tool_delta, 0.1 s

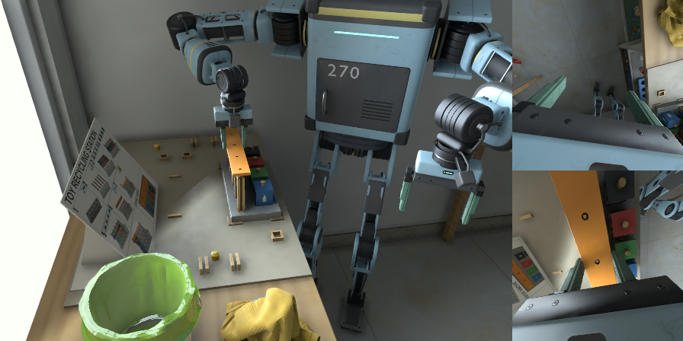R -64 589 1078, 1 100 -1, 99 -1 17, 49. L 367 503 641, 0 100 0, -94 0 35, 110. Base. Camera 771, 0 54 84, 100 -1 0

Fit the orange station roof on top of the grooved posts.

R500500503501499500490 L500500500 B500500500
